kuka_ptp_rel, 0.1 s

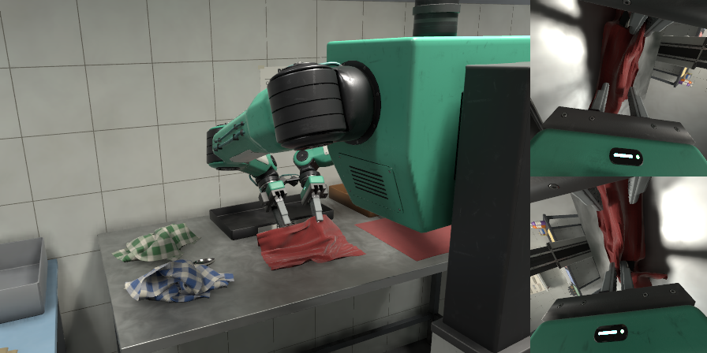R joints 70 24 -96 69 119 -91 -34, 526 -100 76, -68 25 -69, 68 -15 -72, 8. L joints 71 -2 -101 41 114 -105 -56, 559 -1 68, -71 5 -70, -69 15 71, 36. Torso joints 780. Base. Camera -508 642 567, 85 -46 -27, -48 -87 -3

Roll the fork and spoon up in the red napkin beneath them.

R: GRIP(5.8)
L: PTP_REL {A1 -0.11, A2 0.30, A3 0.03, A4 0.66, A5 -0.05, A6 0.25, A7 0.32}
